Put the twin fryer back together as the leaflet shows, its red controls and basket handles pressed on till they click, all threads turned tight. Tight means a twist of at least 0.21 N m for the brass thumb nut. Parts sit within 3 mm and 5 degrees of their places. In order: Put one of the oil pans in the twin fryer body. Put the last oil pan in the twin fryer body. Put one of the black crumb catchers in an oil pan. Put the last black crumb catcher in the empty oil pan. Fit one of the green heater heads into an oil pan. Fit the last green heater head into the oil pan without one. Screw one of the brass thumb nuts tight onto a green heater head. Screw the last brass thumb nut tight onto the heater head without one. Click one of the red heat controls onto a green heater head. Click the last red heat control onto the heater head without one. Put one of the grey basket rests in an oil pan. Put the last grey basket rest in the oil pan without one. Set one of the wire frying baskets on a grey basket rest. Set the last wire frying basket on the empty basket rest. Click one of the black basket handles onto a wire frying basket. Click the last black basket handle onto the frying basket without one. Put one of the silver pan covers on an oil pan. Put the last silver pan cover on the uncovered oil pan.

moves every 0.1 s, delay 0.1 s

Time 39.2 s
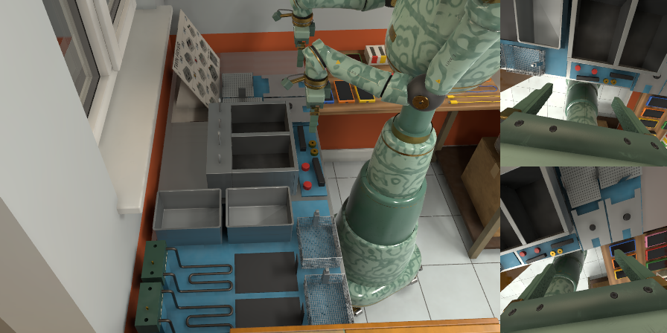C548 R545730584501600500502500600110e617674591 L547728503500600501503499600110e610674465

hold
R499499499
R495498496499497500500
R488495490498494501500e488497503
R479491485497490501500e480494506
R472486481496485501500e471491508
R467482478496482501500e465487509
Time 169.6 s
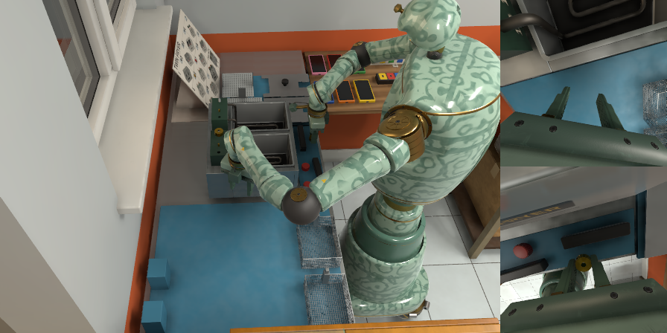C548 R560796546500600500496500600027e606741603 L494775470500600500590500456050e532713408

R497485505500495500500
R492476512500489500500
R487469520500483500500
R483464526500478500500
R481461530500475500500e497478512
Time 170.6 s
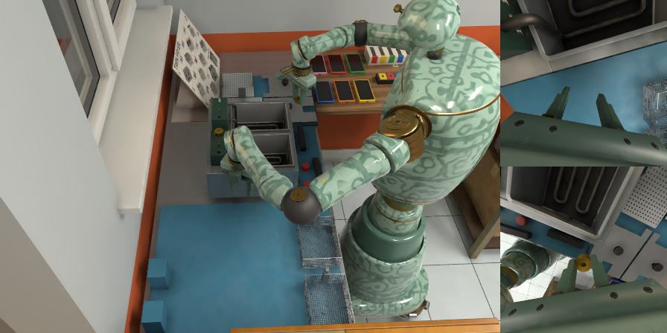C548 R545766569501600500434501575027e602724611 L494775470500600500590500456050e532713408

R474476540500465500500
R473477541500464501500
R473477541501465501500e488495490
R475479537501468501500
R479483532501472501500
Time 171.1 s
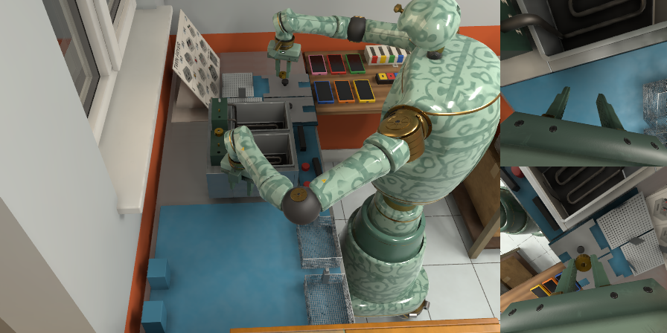C548 R531753590501600499402501522027e598718609 L494775470500600500590500456050e532713408

R485487523501480501500e491487494
R491491515501487501500e494488497
R496496508501493501500
hold
R500500500
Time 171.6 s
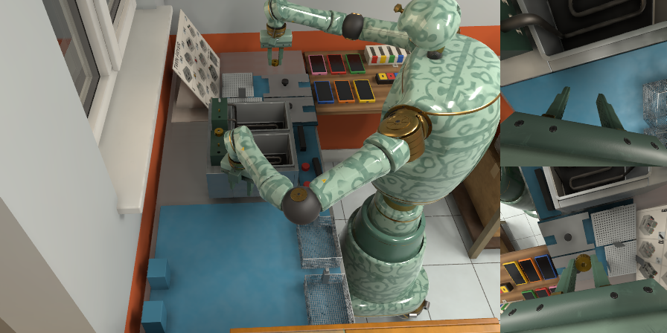C548 R525748599501600499400500494027e594714605 L494775470500600500590500456050e533713408

hold
B500500501
B501498508
B503493521
B506488536
B508484550
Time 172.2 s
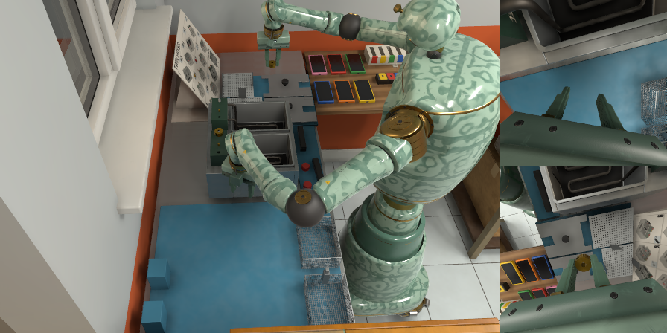C548 R521748596500600500400500491027e591714605 L496775466500600500591500459050e535713407

B510481562
B511479570
B512477574
B513476576
B513477574
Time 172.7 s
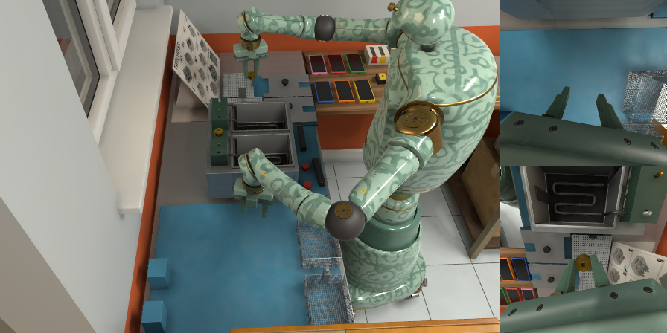C548 R500748578501600500405501468027e567714603 L506775446500600500598500482050e557713397

B511479569
B509482560
B508485549
B506489535
B503494519
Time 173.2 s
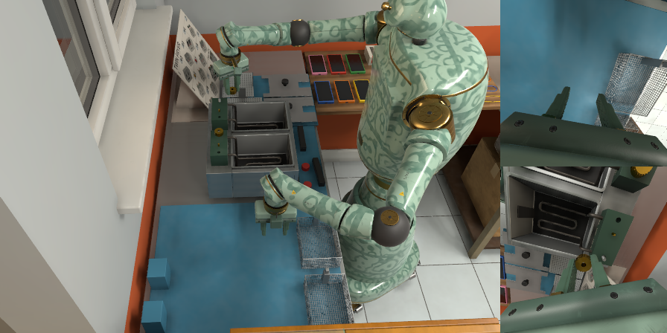C548 R485748557501600500415500448027e544714596 L520775429500600500600500503050e581713393

hold
hold
hold
hold
hold
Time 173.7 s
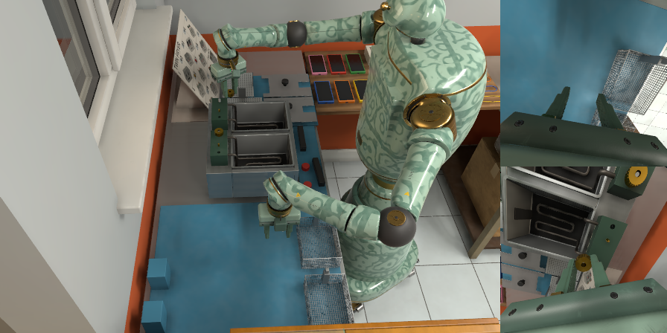C548 R484748555500600500416500446027e541714595 L521775428500600500600500505050e585713393

R495500502
R489501503
R483502505
R480503506
R483503506
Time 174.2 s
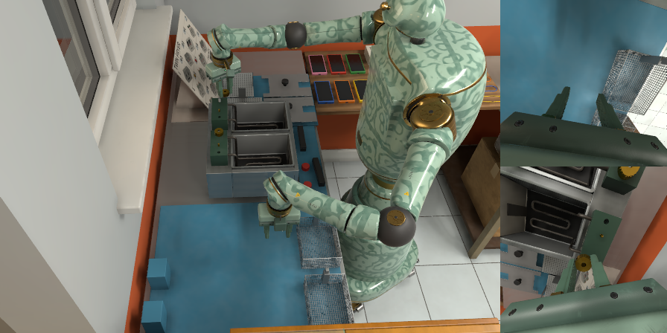C548 R479749557501600500416501446027e540713591 L521775428500600500600500505050e584713393

R488502504
R494500502
hold
R500499500
hold
R500501500
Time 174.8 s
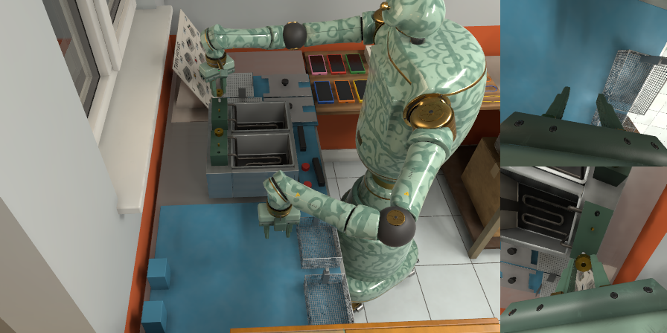C548 R474750558501600500416500446027e539710586 L521775428500600500600500505050e584713393

R501505500501501500500
R501511500
R501512500501500500500
R500510501
R500508501
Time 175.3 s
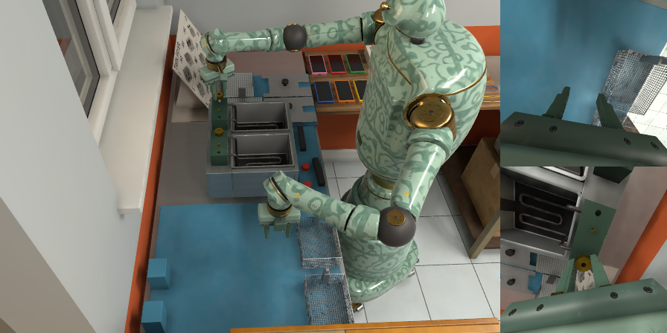C548 R474754558501600501415501447027e539712585 L521775428500600500600500505050e584713393

R501508500500504500500
R501506500500522501500
R500502501500542501500
R500502501500553500500
R500502501500556500500
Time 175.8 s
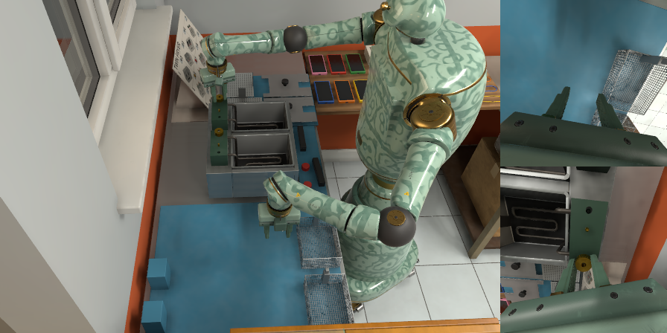C548 R474757558500600501404501473027e539713586 L521775428500600500600500505050e584713393

R500502500500557501500
R500502500500557501500
R500502501500556501500
R500502501500556501500
R500502501500556501500
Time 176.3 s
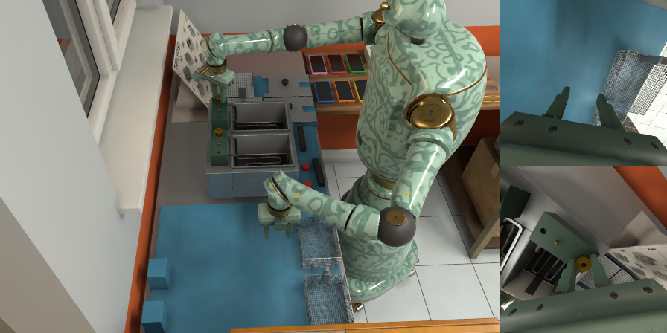C548 R474757558501600501425500566027e539712586 L521775428500600500600500505050e584713393

R500502501500556501500
R500502501500557501500
R500502501500557501500
R500502501500556501500
R500502501500557501500
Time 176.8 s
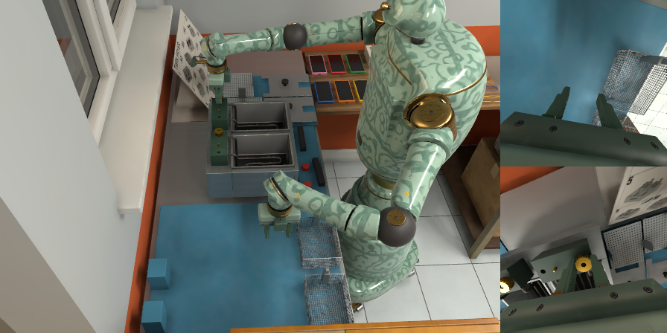C548 R474757558500600501514499599027e539712587 L521775428500600500600500505050e584713393

R500502501500557500500
R500502501500553500500
R500502501500534500500
R500502501500514500500
hold
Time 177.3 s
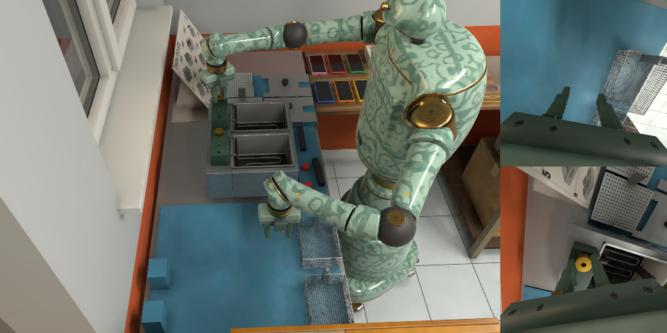C548 R474757558501600501585499552027e539710587 L521775428500600500600500505050e584713393

hold
R500502501500500500510
hold
R500501500
hold
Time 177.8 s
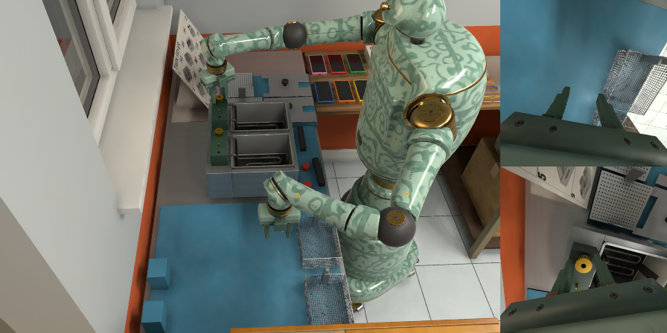C548 R474758558501600501587499550037e539711587 L521775428500600500600500505050e584713393

R501498500500497500500
R501499500500479500500
R500499500500458500500
R500500500500447500500
R501500500500446500500
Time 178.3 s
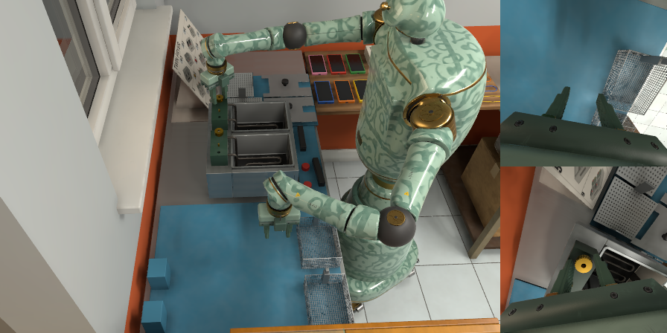C548 R474757558501600501568499573037e539711587 L521775428500600500600500505050e584713393

R501500500500445500500
R501499501501445499500
R501499500501445499500
R500499500500445500500
R500500500500445500500
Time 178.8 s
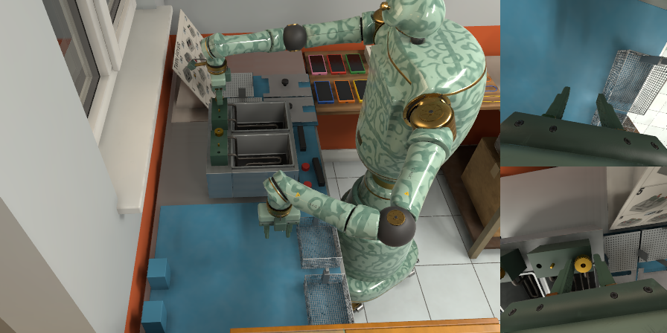C548 R474757558501600502478499597037e539713586 L521775428500600500600500505050e584713393

R501500501500445500500
R501500500500445499500
R500500500500446499500
R500499500500446500500
R501499500500445500500
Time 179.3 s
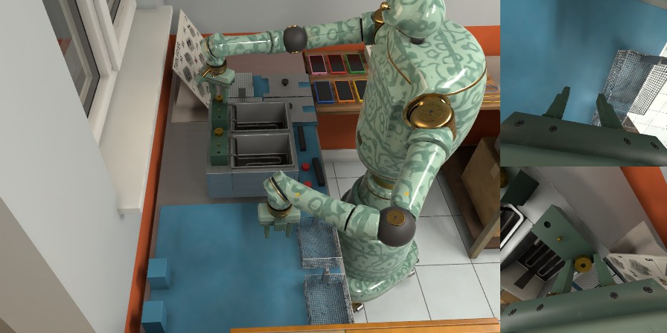C548 R474757558501600501407500536037e539714585 L521775428500600500600500505050e584713393

R501499500500445500500
R500500500501445500500
R500500500501445500500
R501500500500445499500
R501499500500445499500
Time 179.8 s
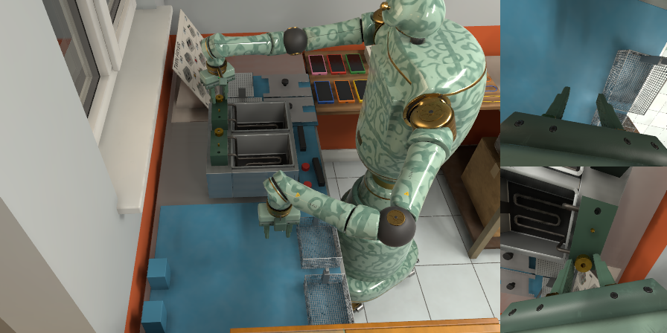C548 R474757558500600502419501442037e540715585 L521775428500600500600500505050e584713393

R500500501500445500500
R500499500500445500500
R501500500500446500500
R501500500500446499500
R500500501500445499500e500498501
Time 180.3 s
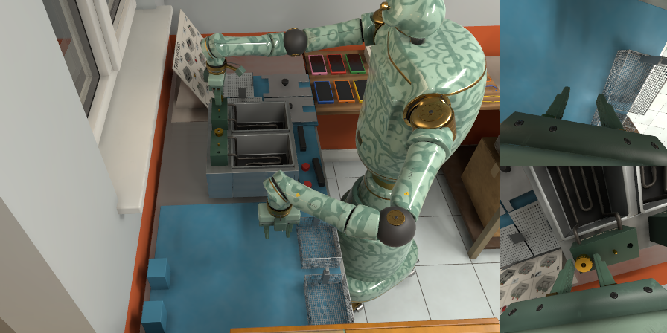C548 R474757558500600501493501400037e540716584 L521775428500600500600500505050e584713393

R500498500500445500500
R501499500500449500463
R501498500500467500500
R500497500500490500500
R500497500500520500500
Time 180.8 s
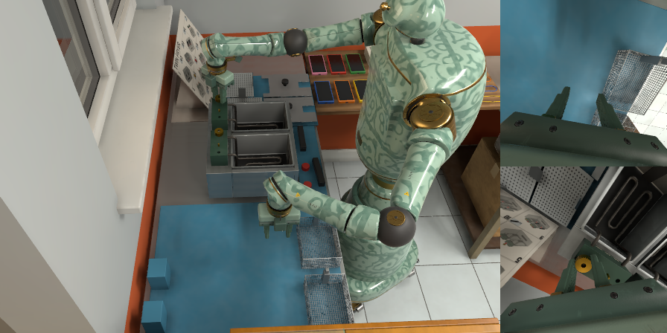C548 R474757558500600501578501437027e540716584 L521775428500600500600500505050e584713393

R500497500500543500500
R500497500500554501500
R500497501500556501500
R500497501500556501500
R500497501500556501500
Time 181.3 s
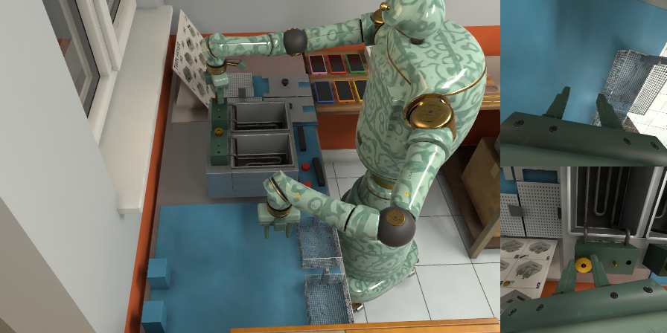C548 R474757558501600501522501402026e540715584 L521775428500600500600500505050e584713393

R500497501500556501500
R500497501501556501500
R500497501501556501500
R500497501500557501500
R500497501500557501500
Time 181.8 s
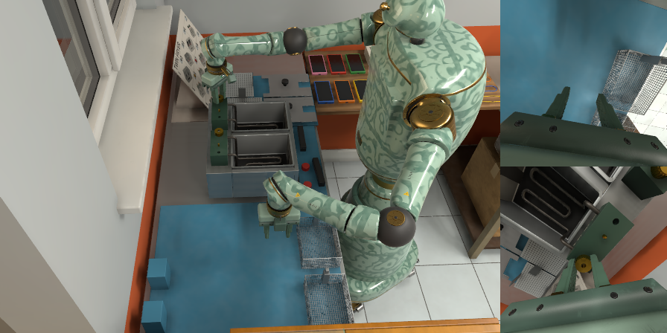C548 R474757558501600501430501428026e540715585 L521775428500600500600500505050e584713393

R500497501500556501500
R500497501501556501500e499494503
R500497501501556501500
R500497501500556501500
R500497501500556501500
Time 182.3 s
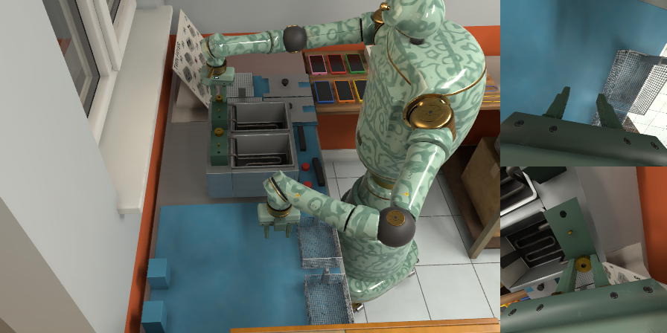C548 R474757558501600501402501520026e539713586 L521775428500600500600500505050e584713393

R500497501500556501500
R500497501500556501500
R500497501500556501500
R500497501501556501500
R500497501501556501500
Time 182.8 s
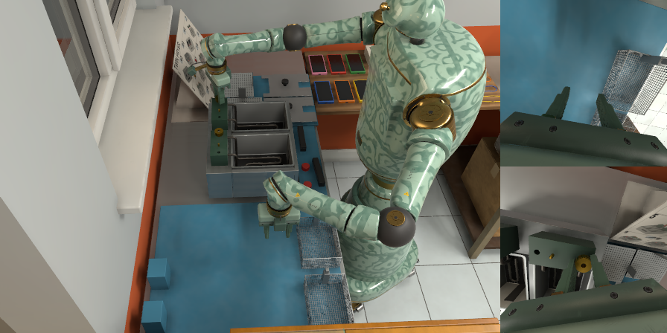C548 R474757558501600501464500593026e539712587 L521775428500600500600500505050e584713393

R500497501500556501500
R500497501500555501500
R500497501500556501500
R500497500500556501500
R500497500500552501500
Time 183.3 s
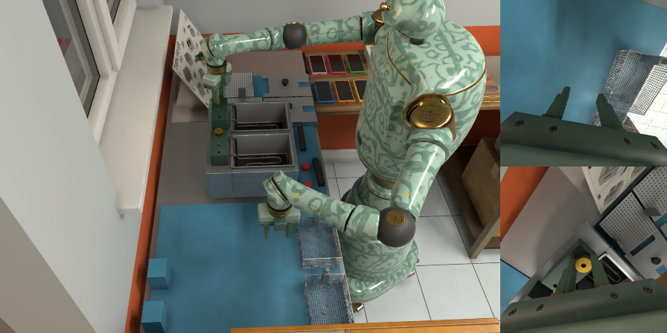C548 R474757558501600501550499587026e539711588 L521775428500600500600500505050e584713393

R500497500500533501500
R500497500500514500500
hold
hold
R500497500500499500510
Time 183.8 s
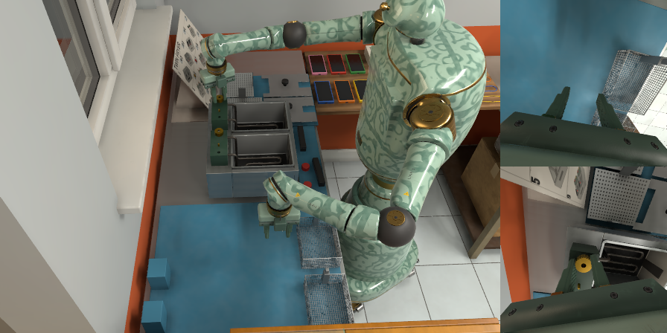C548 R474757558501600501591499542026e539710588 L521775428500600500600500505050e584713393

hold
R501498500
hold
R501500501500496500500
R501500501500478500500
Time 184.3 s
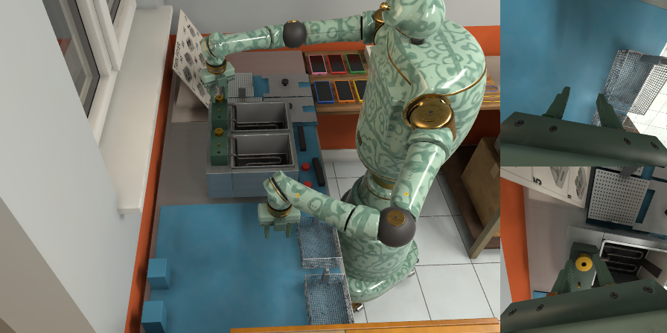C548 R474757558501600501590499543036e539710588 L521775428500600500600500505050e584713393

R501500500500458500500
R500499500500448500500
R500499500500446500500
R501499500500445500500
R501500500500445500500
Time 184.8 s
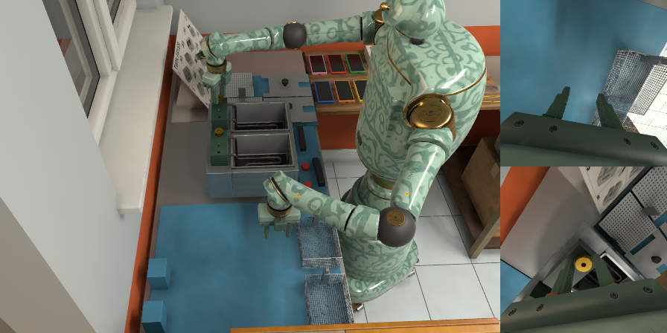C548 R474757558500600501543499590036e539711587 L521775428500600500600500505050e584713393

R501500500501445499500
R500499500501445499500
R500499499500445500500
R501499500500445500500
R501500501500445500500
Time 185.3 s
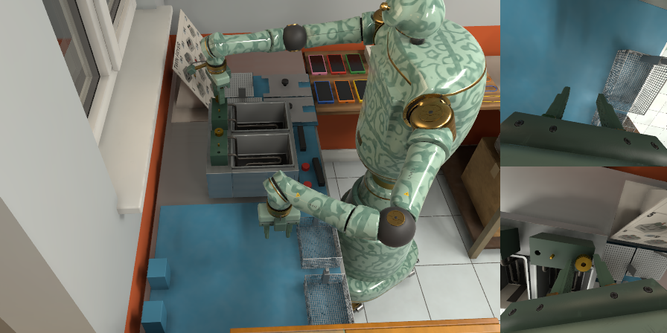C548 R474757558501600501448499586036e539713586 L521775428500600500600500505050e584713393

R500499501500446499500
R500500500500446499500
R500499500500445500500
R501500500500445500500
R501500500500445500500e500499501
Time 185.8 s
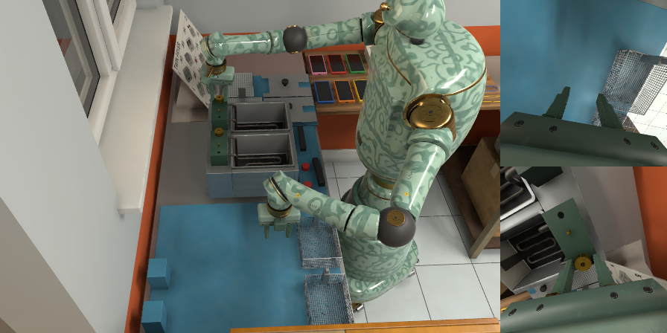C548 R474757558501600501400501505036e539714585 L521775428500600500600500505050e584713393

R501500500500445500500
R500499500500445500500
R501499500500445500500
R500499500500446500500
R500499501501445500500
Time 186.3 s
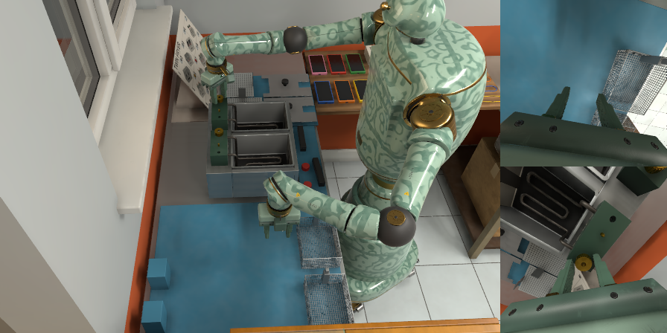C548 R474757558501600501441501419036e540714585 L521775428500600500600500505050e584713393

R500499500500445500500
R501499500500445499500
R501500500500446499500
R501500500500446500500
R500500500500449500464
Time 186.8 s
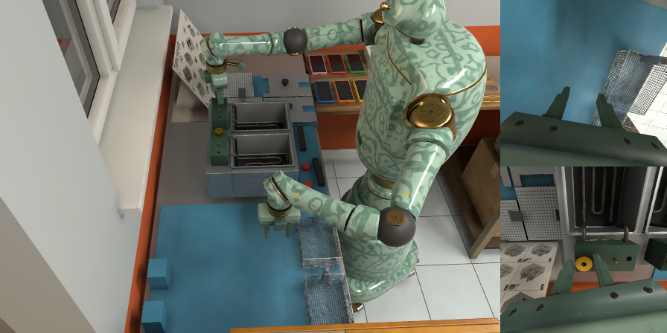C548 R474757558501600501534501406036e540715584 L521775428500600500600500505050e584713393

R500500501500466500500
R500500501500490500500
R500500501500520500500
R500500501500542500500
R500500501500553501500
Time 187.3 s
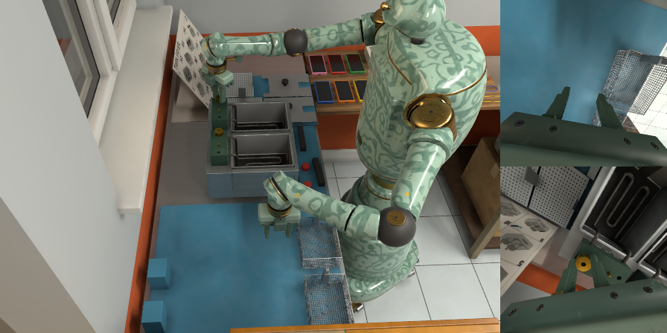C548 R474757558501600501566500425025e540715584 L521775428500600500600500505050e585713393

R500500501500556501500
R500500501500556501500
R500500501500556501500
R500500501500555501500
R500500501501554501500
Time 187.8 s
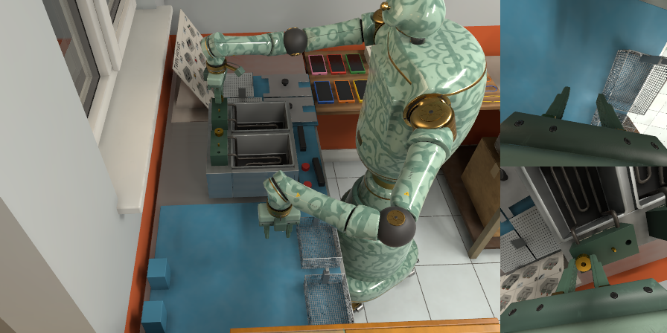C548 R474757558501600501476501403025e540715584 L521775428500600500600500505050e584713393

R500500501501554501500e499496503
R500500501500555501500
R500500501500555501500
R500500501501555501500
R500500500501555501500
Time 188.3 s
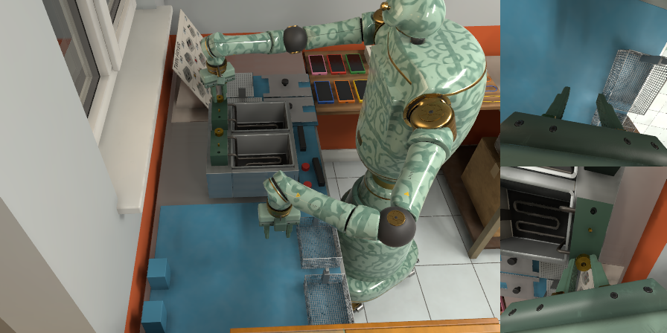C548 R474757558501600501406501466025e539714585 L521775428500600500600500505050e584713393

R500500500500554501500
R500500500500555501500
R500500501500555501500
R500500501500555501500
R500500501501554501500
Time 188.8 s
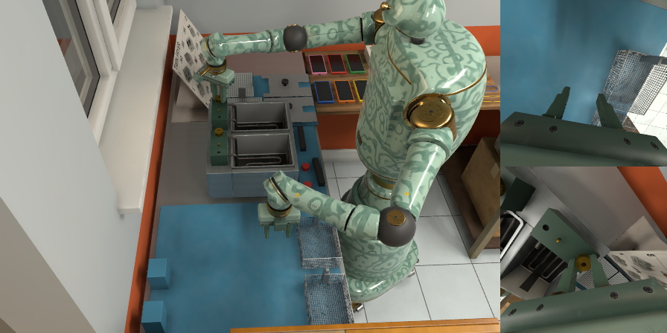C548 R474757558501600501414500551025e539713586 L521775428500600500600500505050e584713393

R500500501501554501500
R500500501501554501500
R500500501501555501500
R500500501501555501500
R500500501501555501500
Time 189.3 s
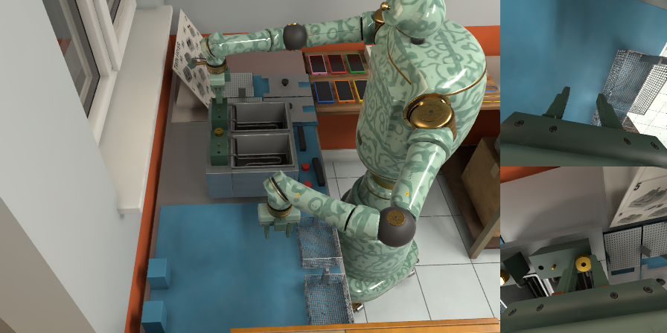C548 R474757558501600501504499600025e539712586 L521775428500600500600500505050e584713393

R500500501501555501500
R500499501501555501500
R500499501501551501500
R500499501501533501500
hold
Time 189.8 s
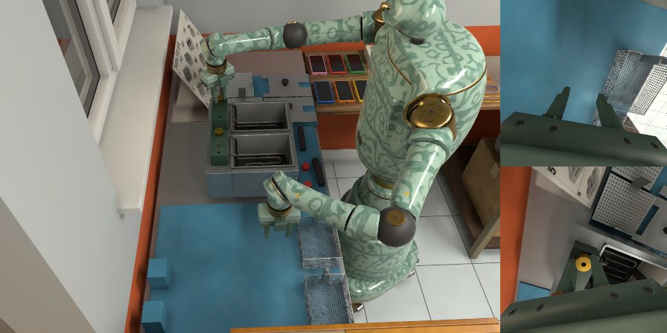C548 R474757558501600500584499554025e539711587 L521775428500600500600500505050e584713393

hold
hold
R500499501501500500511
hold
hold
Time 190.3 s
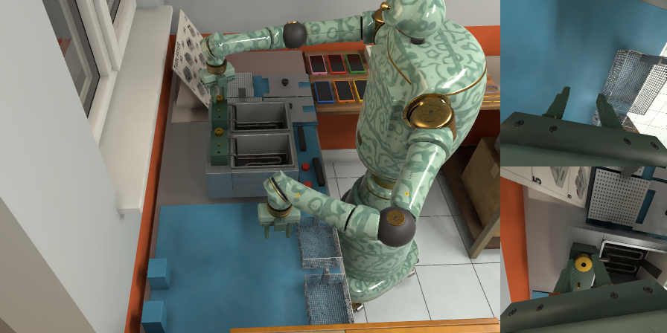C548 R474757558501600501590499543036e539711587 L521775428500600500600500505050e584713393

hold
R501500499500488500500
R501500499500467500500e500499502
R501500500500451500500
R500499500500446500500
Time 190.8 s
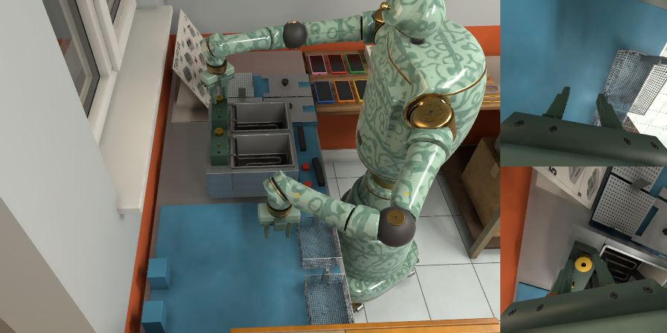C548 R474757558501600501579499561036e539710587 L521775428500600500600500505050e584713393

R500499500500445499500
R500499500500445499500
R501500500500445499500
R501500500500445500500
R501500500500445500500
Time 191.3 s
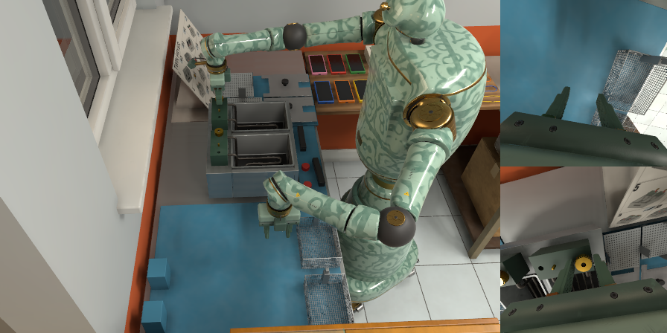C548 R474757558501600501484499599036e539711587 L521775428500600500600500505050e584713393

R501499501500445500500
R501499500500446499500
R500499500500446499500
R500500500500445500500
R500500500500445500500
